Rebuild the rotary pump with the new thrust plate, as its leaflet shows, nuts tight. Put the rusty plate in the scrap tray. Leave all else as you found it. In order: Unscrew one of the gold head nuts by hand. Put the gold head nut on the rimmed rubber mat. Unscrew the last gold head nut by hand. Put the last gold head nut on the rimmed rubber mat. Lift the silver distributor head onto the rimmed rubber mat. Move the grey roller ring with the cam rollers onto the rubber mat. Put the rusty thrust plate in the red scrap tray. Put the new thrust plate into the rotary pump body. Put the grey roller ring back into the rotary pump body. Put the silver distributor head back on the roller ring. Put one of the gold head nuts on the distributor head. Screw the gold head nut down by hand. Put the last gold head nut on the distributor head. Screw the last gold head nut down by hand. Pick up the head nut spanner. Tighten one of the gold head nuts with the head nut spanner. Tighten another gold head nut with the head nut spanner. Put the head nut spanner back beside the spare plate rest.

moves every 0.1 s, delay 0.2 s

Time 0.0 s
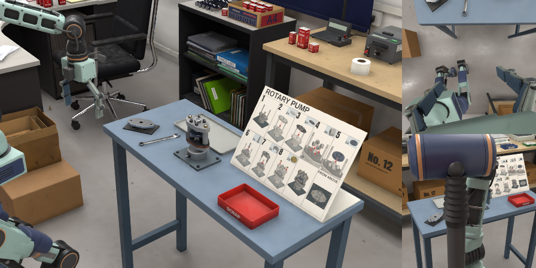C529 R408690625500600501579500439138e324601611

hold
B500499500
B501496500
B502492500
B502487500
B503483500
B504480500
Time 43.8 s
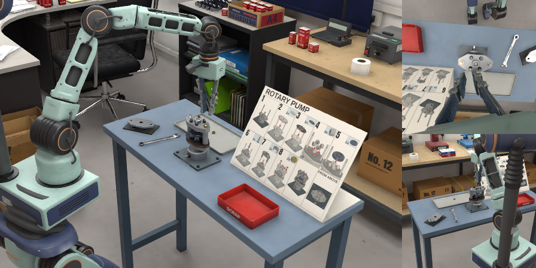C529 R511694640500600501422500562020e426615623

R498503491499506500500
R499501497
hold
hold
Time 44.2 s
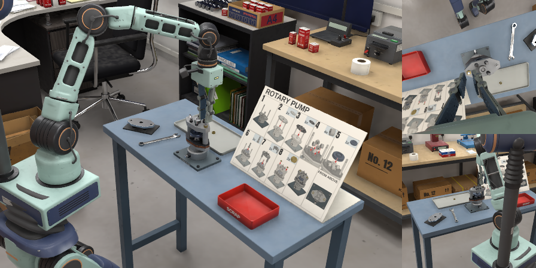C529 R509696632500600501439499579020e424613622

hold
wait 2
R500507500
R500513500
R500515500
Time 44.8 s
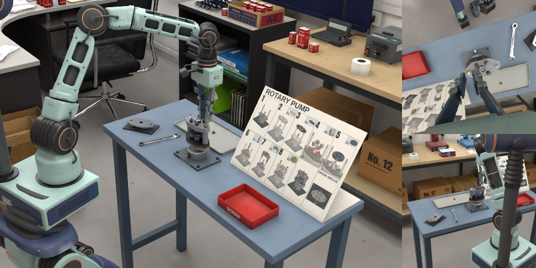C529 R509696633500600500439500579020e424614622

R500513499
R500508499
R500502500500500500487
R500500500
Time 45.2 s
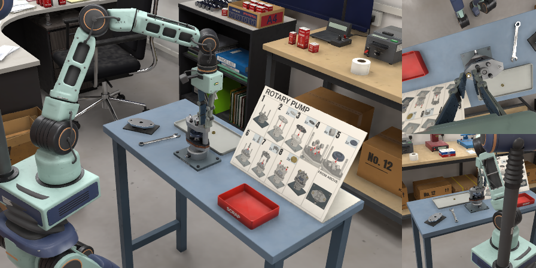C529 R510702633500600500438500579020e424614623

hold
hold
hold
hold
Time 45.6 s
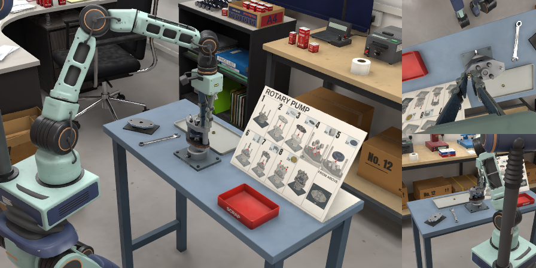C529 R510703633500600500439500579013e425615623

R500500500501474500500
R500500500501450500500
R500500500500442500500
R500500501500441500500
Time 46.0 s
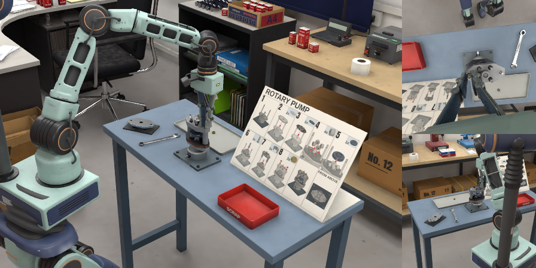C529 R510703632500600500420500560013e425614622

R500500501501441500500
R500500501501442500500
R500500501501442500500
R500500501500442500500
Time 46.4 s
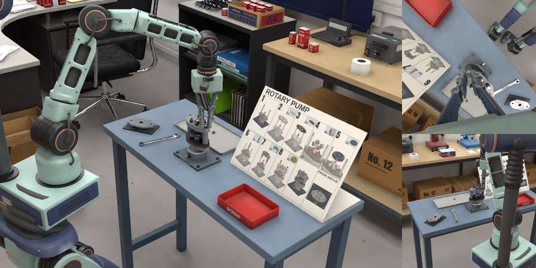C529 R510703632501600500403501475013e426612616

R499500501500441500500
R499500501500441501500
R499500500500441501500
R499500500501441500500
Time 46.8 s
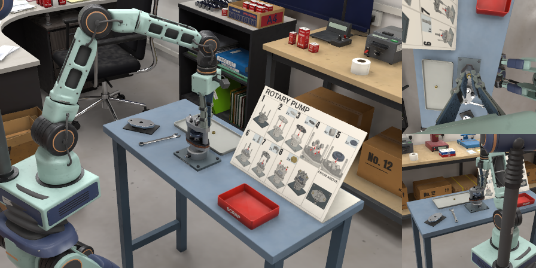C529 R510703632501600500458501409013e427611611

R499500500501442500500
R499500500500441500500
R499500500500441500500
R500500500500441500500
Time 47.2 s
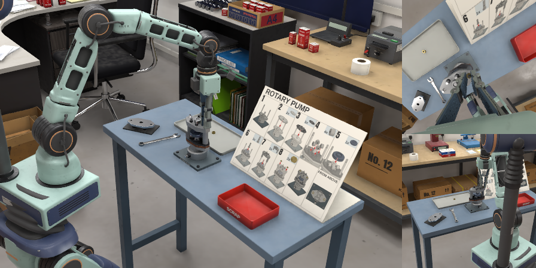C529 R510703632501600501545500411013e428610607

R500500500500441500500
R500500500500441500500
R500500500500441500500
R500500500500442500500
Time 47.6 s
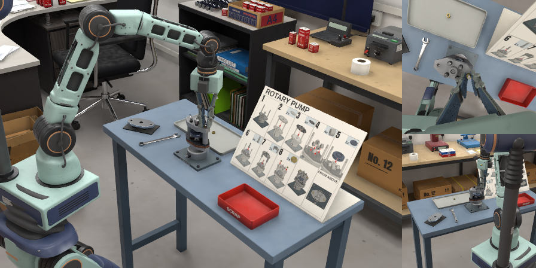C529 R510702632500600501598500480013e430610604

R500501500500442500500
R500501500500442499500
R500501500500442499500
R501501500501445500500
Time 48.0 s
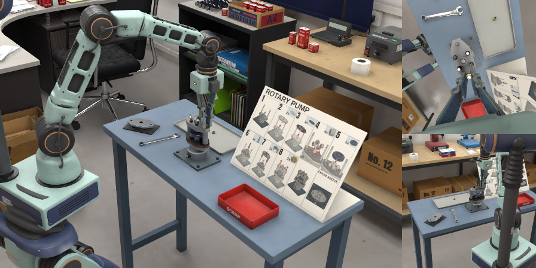C529 R510702632500600501577500564013e431610601

R501501500501466500500
R501501500500489500500
hold
R501501500500500500500
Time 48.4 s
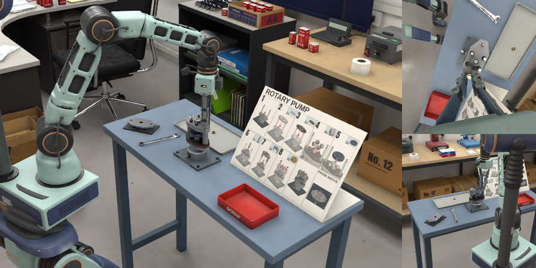C529 R510702632500600501524499597013e432610598

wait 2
R501500500500502500510
R501500500500507500507
R501500500500526500500
R499500500500547500500
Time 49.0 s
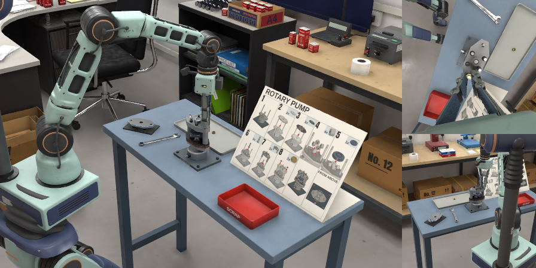C529 R510702632500600501524500597013e432610598

R499500501500556500500
R500500500500558500500
R500500500499557500500
R500500500499558500500e496500511
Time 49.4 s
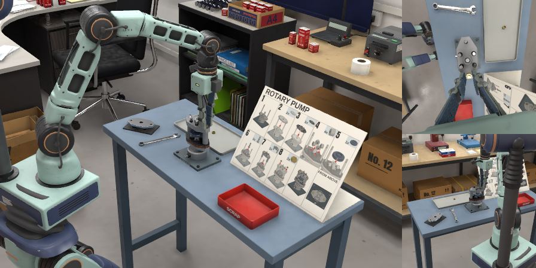C529 R510702632500600501575499566020e431610600

R500500500500558500500
R500500500500557500500
R500500500500557501500
R500500500500558501500
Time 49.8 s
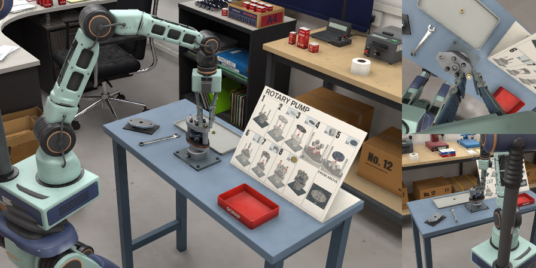C529 R510702632501600501599499484020e430610604

R500500500500558500500
R500500500500558500500
R500500500500558500500
R500500500499558500500
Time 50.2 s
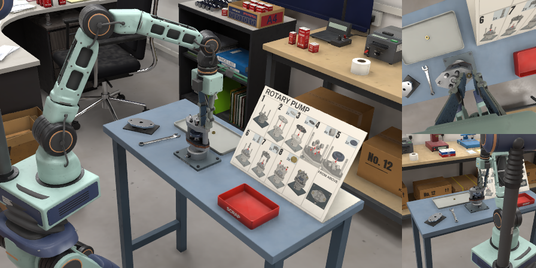C529 R510702632500600501552500414020e429610607

R499500500500558500500
R500501500500558500500
R500501500500557501500
R500500501500557500500
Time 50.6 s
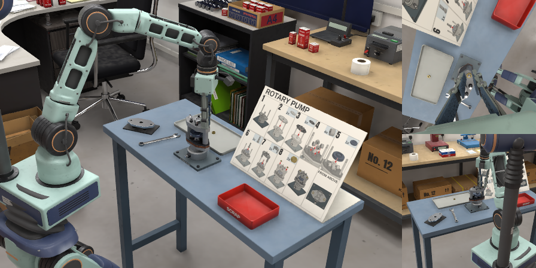C529 R510702633501600501466501406020e427611611

R500500500500558500500
R499500499500557500500
R500500500500558500500
R500500500500558500500
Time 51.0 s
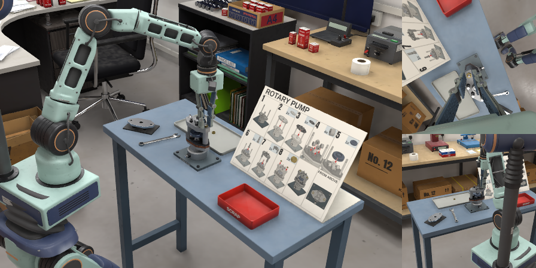C529 R510702633500600501406500466020e426612615

R500500500499557500500
R500500500499553500487
R500500500500533500500
R500500499500506500500
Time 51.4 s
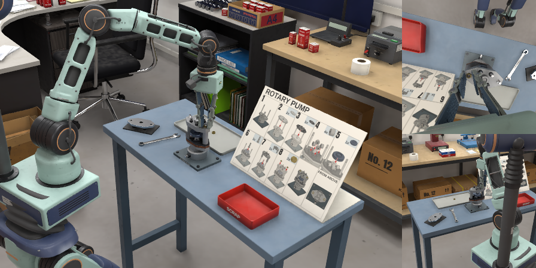C529 R510702632500600500414500551020e425613620

R499500500500475500500
R500500500500453500500
R500500500500444501500
R500500500500442501500
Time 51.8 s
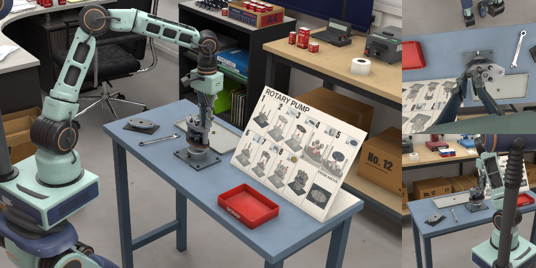C529 R510702633501600500421500561013e425613621

R500500500501442500500
R500500500501442500500
R500500500500442500500
R500500500500443500500
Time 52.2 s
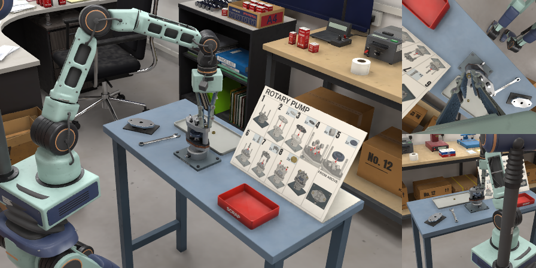C529 R510702633500600500402500479013e426612615

R500500500501443500500
R500501500501442500500
R500501500500442500500
R500501500500442500500
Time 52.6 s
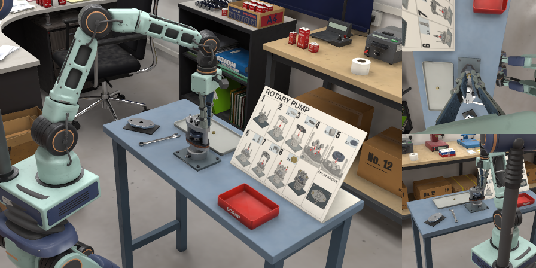C529 R510702632501600501454501411013e427611611

R500501500500442500500
R500501500500442500500
R500501500500443500500
R500501500500442500500
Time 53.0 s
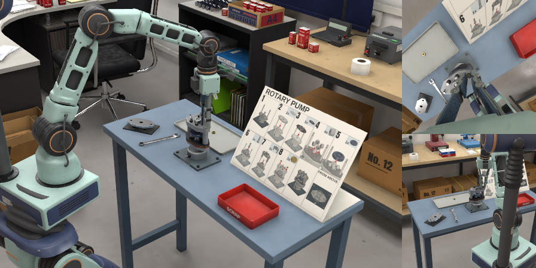C529 R510702632501600501539501408013e429610607

R500501500500442500500e502500497
R500501500500442500500
R500501500500442500500
R500501500500443500500
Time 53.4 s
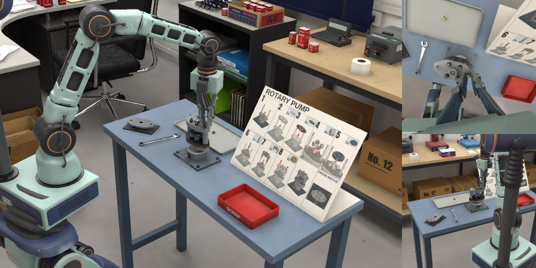C529 R510702632500600501596500472013e430610604

R500501500500443500500
R500501500501443500500
R500501500501442500500
R500501500500446499500
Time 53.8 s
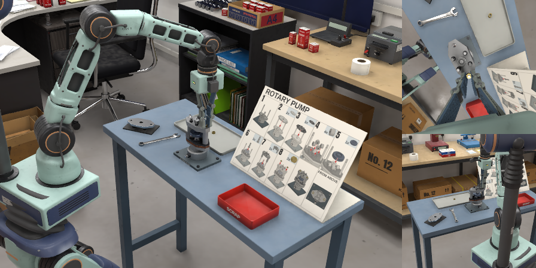C529 R510702632500600500583500556013e431610602

R500501500500467499500
R500501500500489500500
hold
hold
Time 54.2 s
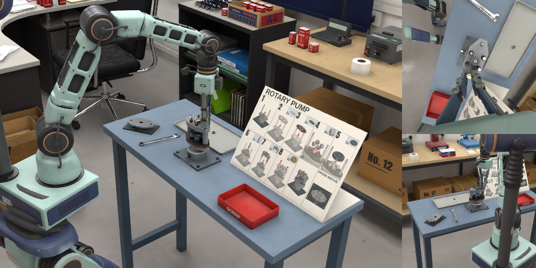C529 R510702632501600500525499597013e432610599

R500501500500501500510
R500500500500506500507
R500500500500526500500
R500500501500547500500
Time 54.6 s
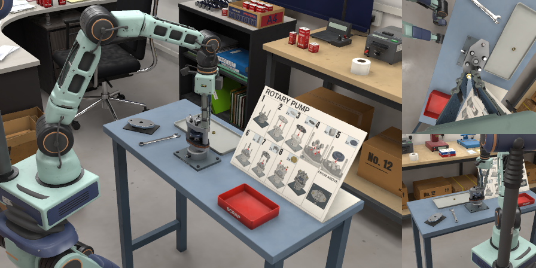C529 R510702632500600500524499597013e432610599

R500500501500556500500
R500500500500557501500
R500500500500558501500
R501500500500558500500
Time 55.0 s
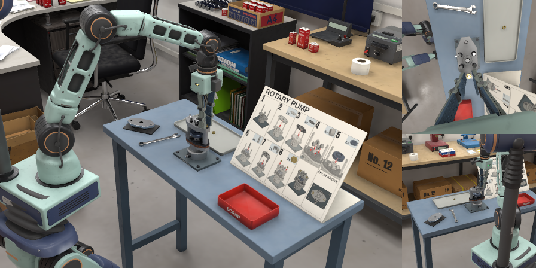C529 R510702633500600501575499567020e431610601

R500500500500558500500
R500500499500557500500
R500500500499557500500
R500500500499558501500
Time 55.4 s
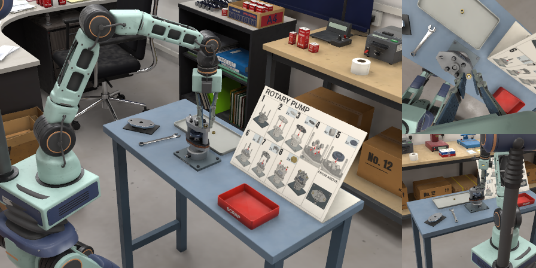C529 R510702632500600501599500485020e430610604

R500500500500558500500
R500500500500557500500
R499500500500557500500
R500500500500557500500
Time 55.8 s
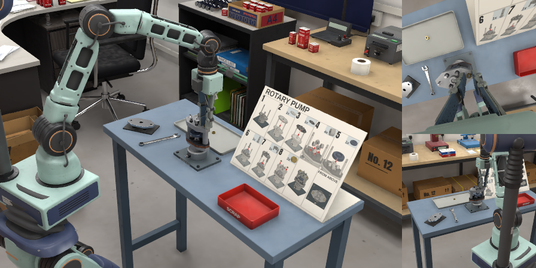C529 R510702632500600500551500414020e429610607

R500500500500557500500
R500500500500558500500
R500501500500558500500
R500500500500558500500
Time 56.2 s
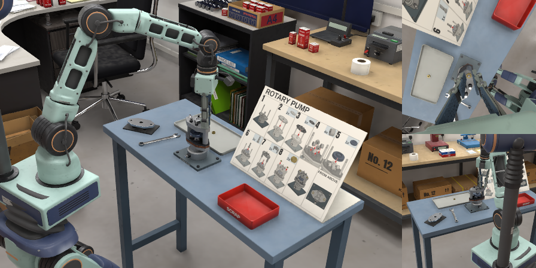C529 R510702632501600501467501406020e427611610

R500500500500558501500
R500500500500558500500
R500500500500558500500
R500500500500558500500e496505515
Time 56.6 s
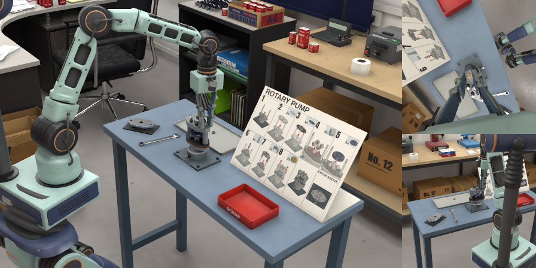C529 R510702633500600501406500466020e427612614

R500500500500558500500
R500500501499553500487
R500500500499531500500
R500501500500505500500
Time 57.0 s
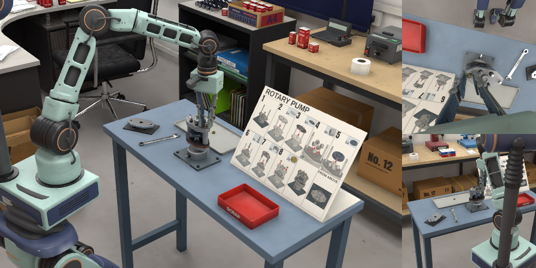C529 R510702633500600501414500552020e425613620

R500500500500476500500
R500500500500453500500
R500500500500443500500
R500500500500442500500
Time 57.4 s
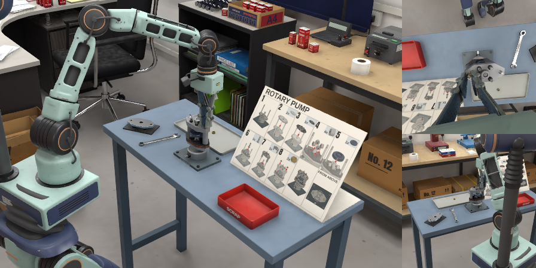C529 R510702633500600500421500561013e425614621

R500500500500443501500
R500500500500443501500
R500500500501442500500
R500500500501442500500
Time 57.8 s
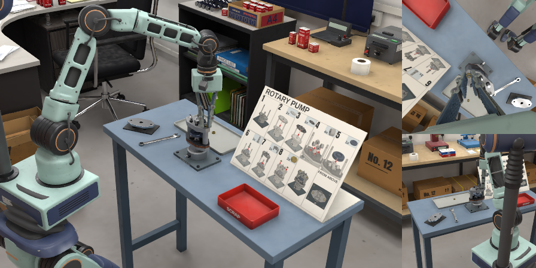C529 R510702633500600500402500479013e426612616

R500500500500442500500
R500500500500443500500
R500500500501442500500
R500500500500442500500
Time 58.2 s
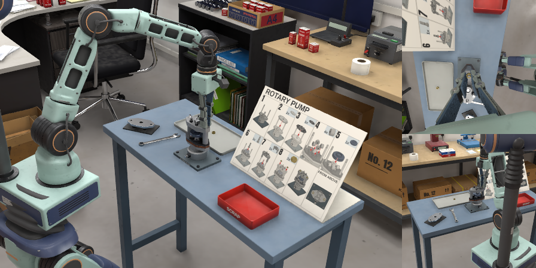C529 R510702633501600500454500411013e427611611

R500500500500442500500
R500500500500443500500
R500500500500442500500
R500500500500442500500
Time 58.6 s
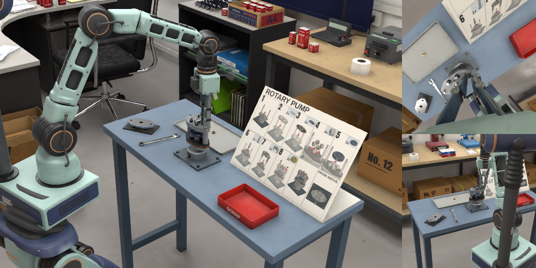C529 R510702632501600500539500408013e428610607

R500500501500443500500
R500500501500443500500
R500500501501442500500
R500500501501443500500
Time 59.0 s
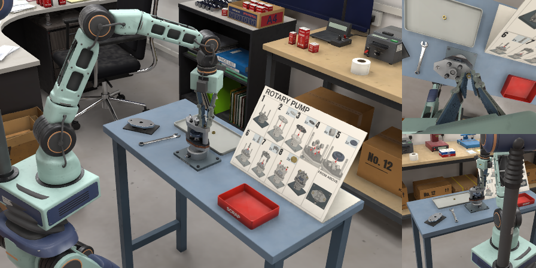C529 R510702632500600500596500471013e430610604

R500500501500442500500
R500500501500442500500
R500500500501443500500
R500500500501446500500
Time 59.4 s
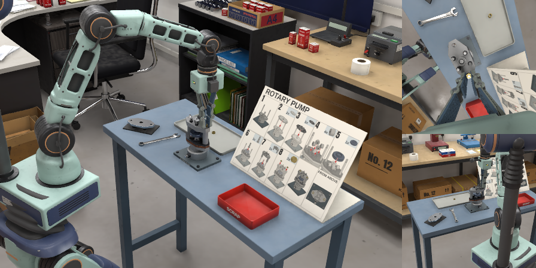C529 R510702632500600500583500556013e431610601

R500500501500467500500
R500500501500489500500
hold
hold
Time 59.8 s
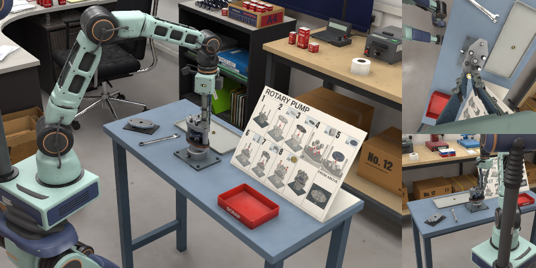C529 R510702632500600500525500597013e432610598

R500500500501501500510
R500500500501506500507
R500500500500527500500
R500500500499547500500
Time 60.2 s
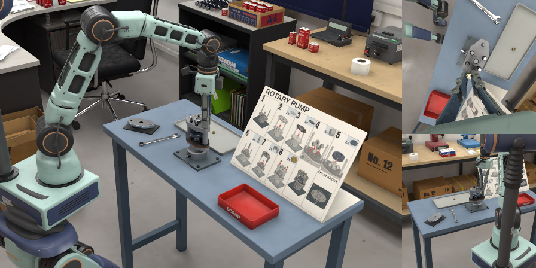C529 R510702632500600501525499597014e432610598

R500500500500556500500
R500500500500558500500
R500500500500558500500
R500501500500557501500
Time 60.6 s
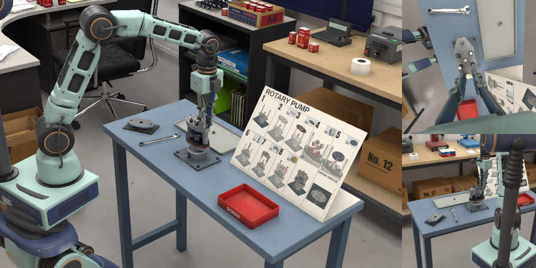C529 R510702632500600501582499558020e431610600

R500500500500558501500
R500500500499557500500
R500500500499558500500
R500500500500558500500
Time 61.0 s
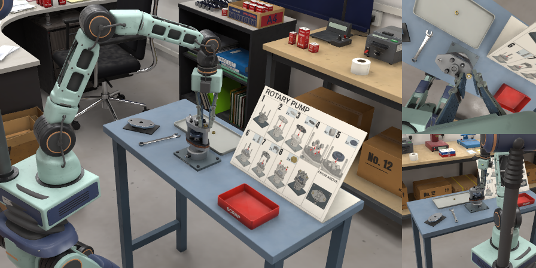C529 R510702632500600501597500474020e430610603

R500500499500557500500
R500500500500558500500
R500500500500558500500e497502512
R500500500500558500500
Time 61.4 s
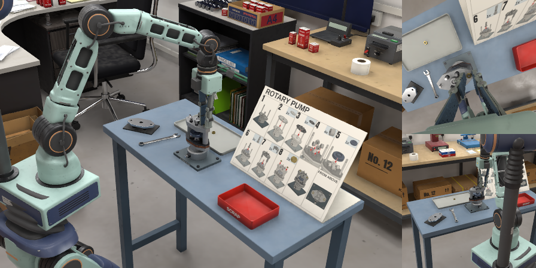C529 R510702632501600501542500409020e429610606

R500500500500558500500
R500500499500558501500
R500500500500558501500
R500500501500557500500
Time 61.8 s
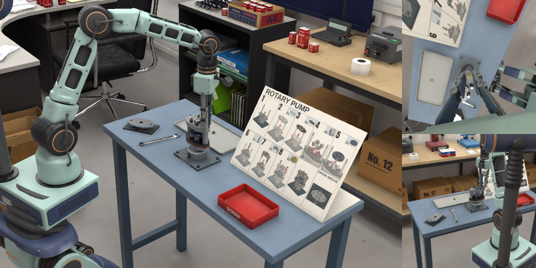C529 R510702632500600501456501410020e427611611

R500500500500558500500
R500501499499558500500
R500501500499557500500
R500500501500557500500
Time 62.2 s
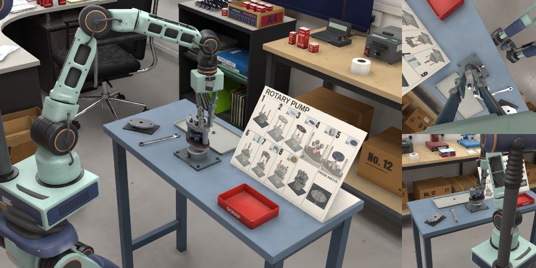C529 R510702632500600501403500477020e426612615

R500499500500558500500
R500500500500554500487
R500500500500532500500
R500500499500506500500
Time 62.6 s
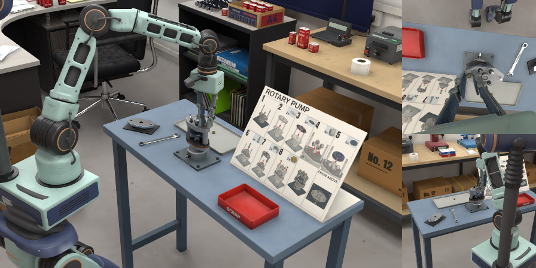C529 R510702633500600501420499559020e425613620

R500500500500475500500
R500500500500452500500
R500500500500444500500
R500500500500443500500
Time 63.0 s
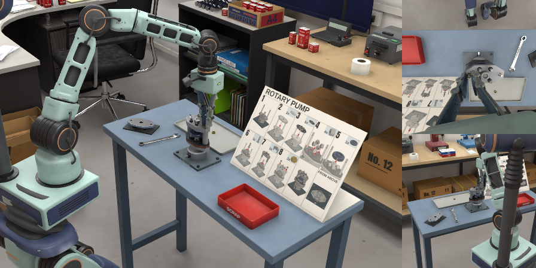C529 R510702633500600501415499553013e425614621

R500500500500442500500
R500500500501442500500
R500500500501443500500
R500500500500443500500
